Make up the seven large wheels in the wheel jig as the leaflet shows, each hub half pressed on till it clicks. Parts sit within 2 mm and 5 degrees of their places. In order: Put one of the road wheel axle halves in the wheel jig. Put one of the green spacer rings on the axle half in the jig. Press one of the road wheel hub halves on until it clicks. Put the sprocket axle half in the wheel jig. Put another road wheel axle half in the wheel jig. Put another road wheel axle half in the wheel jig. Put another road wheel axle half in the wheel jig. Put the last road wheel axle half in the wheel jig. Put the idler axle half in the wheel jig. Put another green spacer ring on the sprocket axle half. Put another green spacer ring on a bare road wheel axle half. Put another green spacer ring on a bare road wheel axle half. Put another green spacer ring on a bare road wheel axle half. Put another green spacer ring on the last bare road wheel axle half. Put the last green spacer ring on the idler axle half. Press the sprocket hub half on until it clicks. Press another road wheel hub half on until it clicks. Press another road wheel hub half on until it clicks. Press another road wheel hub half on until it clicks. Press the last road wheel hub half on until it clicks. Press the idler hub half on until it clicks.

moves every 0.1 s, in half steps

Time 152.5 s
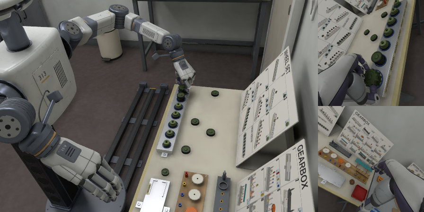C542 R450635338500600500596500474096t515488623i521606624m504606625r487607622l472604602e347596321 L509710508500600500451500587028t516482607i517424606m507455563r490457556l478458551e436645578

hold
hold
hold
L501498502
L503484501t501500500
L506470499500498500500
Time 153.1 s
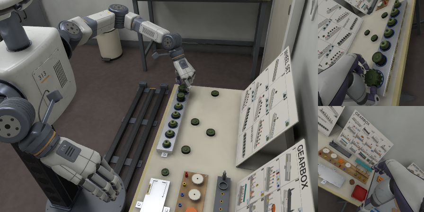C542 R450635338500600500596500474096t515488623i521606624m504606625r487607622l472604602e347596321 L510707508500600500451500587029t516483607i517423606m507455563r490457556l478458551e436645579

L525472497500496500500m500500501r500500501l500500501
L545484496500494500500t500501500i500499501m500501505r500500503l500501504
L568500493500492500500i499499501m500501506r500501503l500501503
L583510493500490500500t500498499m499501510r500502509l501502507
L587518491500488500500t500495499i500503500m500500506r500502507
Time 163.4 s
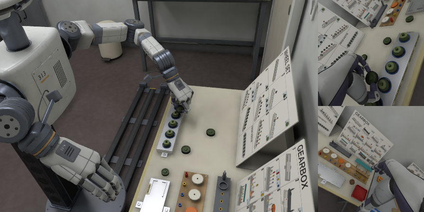C542 R450635338500600500596500474096t515488623i521606624m504606625r487607622l472604602e347596321 L502704466500600500436500577018t517477607i518431608m507457564r490459558l479459552e454657560

L462508514m500499498r499499499l500499499e482494522
L481510507e491500509
hold
Lm500499500r500499499
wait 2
L500504500
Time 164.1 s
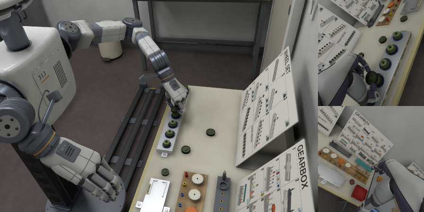C542 R450635338500600500596500474096t515488623i521606624m504606625r487607622l472604602e347596321 L499705467500600500436500577019t517477607i518431608m506455563r490458556l478459551e452656563

L501508502
L501512502
L502512499
L500510500
L500504500
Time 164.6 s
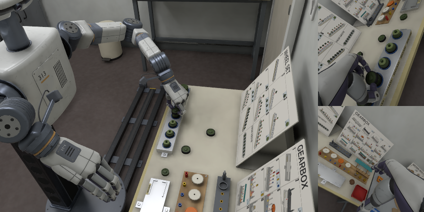C542 R450635338500600500596500474096t515488623i521606624m504606625r487607622l472604602e347596321 L499708467500600500437500577019t517477607i518431608m506455563r490458556l478459551e451657563

Lt499494498i500507498r500499499
Lt499497498i500505498
L500502500t500496498i501506498
L500508500t500493497i502509497m500500501r500500501
L498516501t500492497i502510496
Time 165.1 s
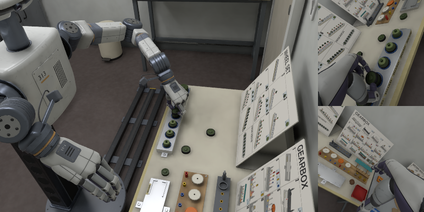C542 R450635338500600500596500474096t515488623i521606624m504606625r487607622l472604602e347596321 L499708467500600500436500577019t517477607i517431608m506455563r490457556l478459551e451657563

L499524503m500501500
L499530503t500490497i502513495m500500499r500500499
L499528503t500488496i502515494
Lt501485495i503517493
Lt502484495i503517493
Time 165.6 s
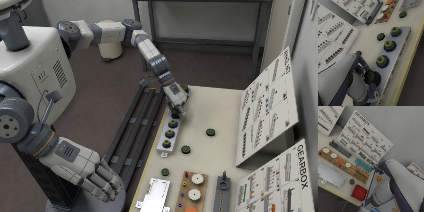C542 R449635338500600500596500474096t515488623i521606624m504606625r487607622l472604602e347596321 L499711467500600499437501577017t517476605i518432606m506455563r490457556l478459551e451658563

Lt502482495i503518494
Lt501486496i501514495
L499508503t500495499i500506499
L499502503t500502500i501500500
Lt500504500i501498500
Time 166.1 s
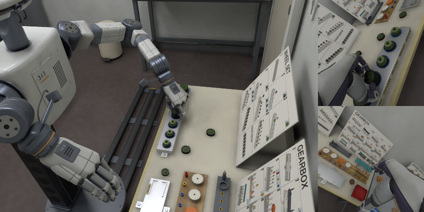C542 R450635338500600500596500474096t515488623i521606624m504606625r487607622l472604602e347596321 L499710468500600500437500577018t517476605i518430607m506455563r490457556l478459551e451658563

L501504502t497505500i500497499
Lt498503500
Lt500501500
Lt501501500i499498501m500501504r500500503l500500502
L499498498t501501501m500502507r500501504l500501503
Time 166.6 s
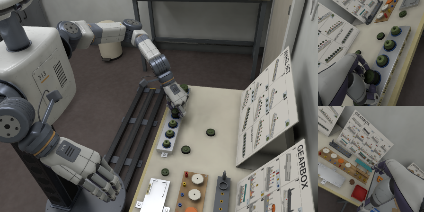C542 R450635338500600500596500474096t515488623i521606624m504606625r487607622l472604602e347596321 L499711468500600500437500577024t516480605i517427606m506455564r490457557l478459552e451658563

L500488500m500502508r500502507l501502506
L500478500t500501501i499499501m500500506
L500474500m500499504r500499503l500500503
L500476500t501496500i500504501m500499503r500501503l500500503
L499484498t501495500m500500502
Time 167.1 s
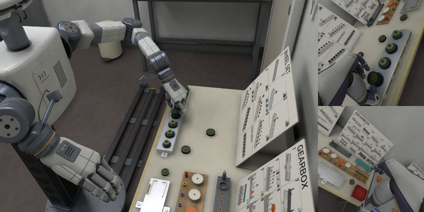C542 R450635338500600500596500474096t515488623i521606624m504606625r487607622l472604602e347596321 L499706468500600500436500577024t516480606i516426608m506456573r490459564l478460558e451657563

L500494496i501505500r500501502
Li500505500
Lt500498500i500505500
Lt500498500i500505500
Lt501497500i501505500
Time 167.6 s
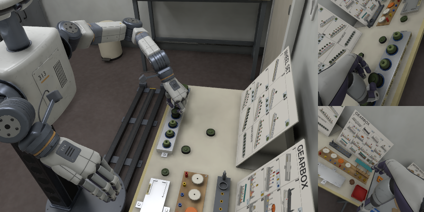C542 R450635338500600500596500474096t515488623i521606624m504606625r487607622l472604602e347596321 L499705467500600500436500577014t517475606i517435608m506456574r490460566l479461560e452656563

Lt501497500i501505500
Lt501496500i501505500
Lt500496500i500505500
Lt499496500i500505500
Lt500496500i501505500
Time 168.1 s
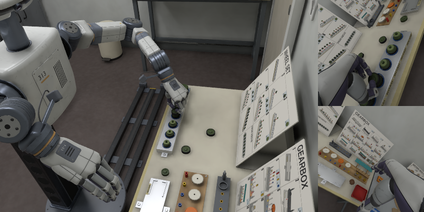C542 R450635338500600500596500474096t515488623i521606624m504606625r487607622l472604602e347596321 L499705467500600500436500577005t518469607i518442608m507456574r490460566l479461560e452656563

Lt500496500i501505500
L500508500t500496500i500505500
L500516500t500496500
L500520500t500497500
L498520501t500496500i500501500
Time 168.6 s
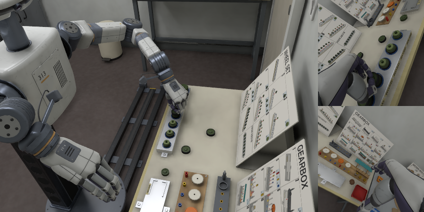C542 R450635338500600500596500474096t515488623i521606624m504606625r487607622l472604602e347596321 L499707467500600500436500577000t517464606i519449608m507456574r490460566l479461560e451657563

L498526501
L501532502
L501532502t501496500
Lt501497501
hold
hold
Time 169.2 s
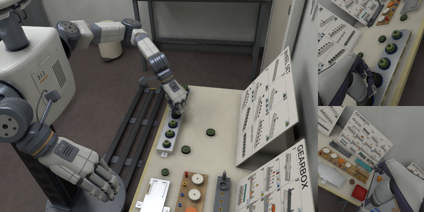C542 R449635338500600500596500474096t515488623i521606624m504606625r487607622l472604602e347596321 L499707467501600499436502577000t517463605i519448607m507456574r490460566l479461560e451658563

L501518502
L499506503t501505501i499489501
L500496500t501509502i498484501
L500486500t501511502i498483501
L500482500t500505500i499492500
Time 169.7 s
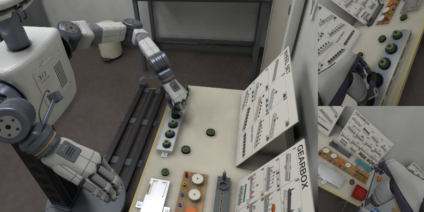C542 R450635338500600500596500474096t515488623i521606624m504606625r487607622l472604602e347596321 L499706467500600500436500577011t518471607i518434608m507456574r490460566l479461560e452657563

L498490501t500500499i500501500
Li500504500
hold
hold
hold
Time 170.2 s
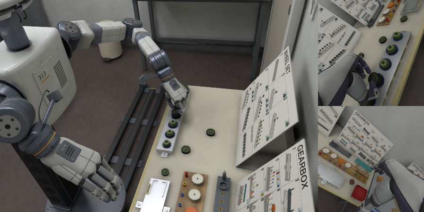C542 R450635338500600500596500474096t515488623i521606624m504606625r487607622l472604602e347596321 L499705467500600500436500577011t518471606i517435608m507456574r490460566l479461560e452657563

L513500491t499511501i499490500
L531500478
L557500461t499508500e539506452
L576502447
L585510441
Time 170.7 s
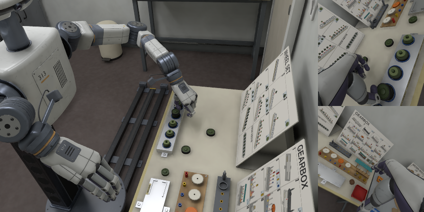C542 R450635338500600500596500474096t515488623i521606624m504606625r487607622l472604602e347596321 L510705460499600500436500577026t517482607i516425608m506456574r490460566l479461560e459658554

L586520440
L585526443
L582528444
L563524456
L543516470
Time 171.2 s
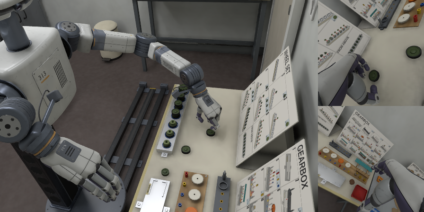C542 R450635338500600500596500474096t515488623i521606624m504606625r487607622l472604602e347596321 L530711446499600500437499577026t517482607i516425608m506456574r490460566l479461560e469662532

L522508485
hold
hold
hold
L500512500
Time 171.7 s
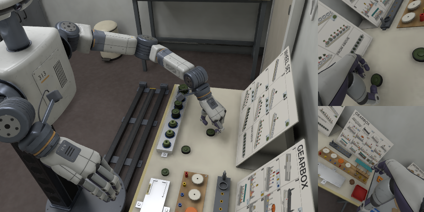C542 R450635338500600500596500474096t515488623i521606624m504606625r487607622l472604602e347596321 L533712444500600500437500577026t517482607i516425608m506456574r490460566l479461560e469663529

L498524501
L498530501
L500528500
L500520500
L500512500t500495500i500505500
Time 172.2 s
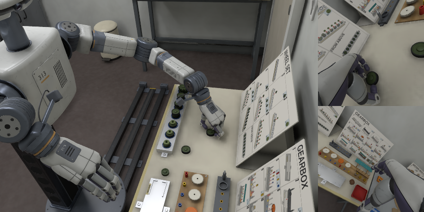C542 R450635338500600500596500474096t515488623i521606624m504606625r487607622l472604602e347596321 L533718444500600500437500577026t517482607i516425608m506456574r490460566l479461560e468665528

L500506500
Li500505500
Lt500501500
Lt500500499i501503499m500500499r500500499l500500499
Lt500496498i501506497m500500497r500500497l500500497
Lt500492498i501508497l501500497
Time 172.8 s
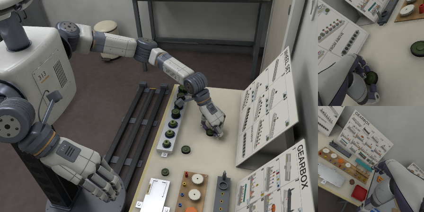C542 R450635338500600500596500474096t515488623i521606624m504606625r487607622l472604602e347596321 L533719444500600500437500577020t517478606i517431607m507456573r490460565l478461559e468666528

Lm500500497r500500497
Lt501491498i502509498m500500497r500500497l501499498
L501490502m500500497r500500497l500500498
L498480501t501491497i502510496m500500497r500500497l500500498
L487464504i501510496m500500497r500500497l500500498e503480519
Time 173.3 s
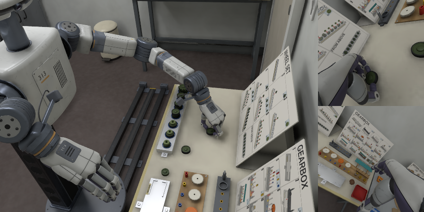C542 R450635338500600500596500474096t515488623i521606624m504606625r487607622l472604602e347596321 L533717444500600500436500577018t517477607i518431608m507456568r490460560l479460555e469665529

L468454507
L444452517m500500497r500499498l500499498
L418456523
L406466526
L403474525m500499498r499499499l500499499
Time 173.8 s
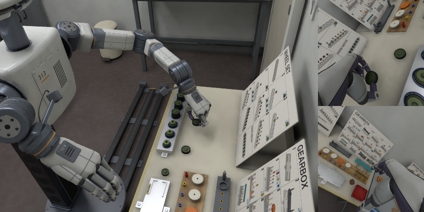C542 R450635338500600500596500474096t515488623i521606624m504606625r487607622l472604602e347596321 L517706449500600500436500577018t517477607i517431608m507456564r491459557l479459552e465661542

L403490525
L409502524
L427508520r500499499l500500499e476498538
L453506512e486496522
L476504505
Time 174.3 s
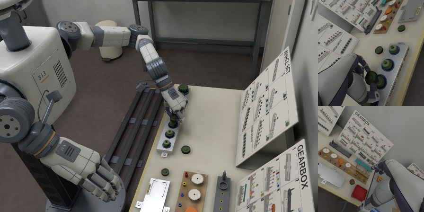C542 R450635338500600500596500474096t515488623i521606624m504606625r487607622l472604602e347596321 L496705454500600500436500577019t517477607i517431608m507455563r490458556l478458551e458661553

L492502502
hold
hold
L500504500
L500508500
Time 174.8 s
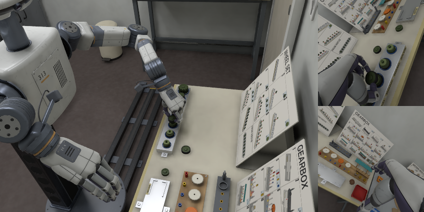C542 R450635338500600500596500474096t515488623i521606624m504606625r487607622l472604602e347596321 L495706454500600500436500577019t517477607i517431608m507455563r490458556l478458551e458661553

L500512500
L500512500
L500510500
hold
hold
hold
